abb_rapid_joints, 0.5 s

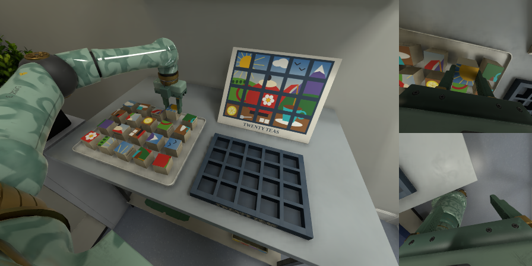R joints 84 77 -69 143 -130 116 -154, 350 -291 79, 0 0 -100, 0 -100 0, 110. L joints 107 55 -97 79 125 -104 65, 583 390 75, 0 0 -100, 15 -99 0, 45. Torso joints 215. Base. Head 30 45. Camera 192 41 450, 61 35 -71, 50 -87 0
T_ROB_R: MoveAbsJ [83.7,76.8,-69.3,142.6,-130.4,115.6,-153.5], vmax, fine, tool0;
T_ROB_R: g_MoveTo 110.0;
T_ROB_L: MoveAbsJ [107.3,55.1,-96.7,79.3,125.4,-104.4,65.4], vmax, fine, tool0;
T_ROB_L: g_MoveTo 44.5;
Set_torso [214.5];
Set_base [0.0,0.0,0.0];
Set_head [30.1,45.0];

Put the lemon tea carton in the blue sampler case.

T_ROB_L: MoveAbsJ [109.0,48.8,-92.4,87.5,130.1,-112.2,49.7], vmax, fine, tool0;
T_ROB_L: g_MoveTo 40.1;
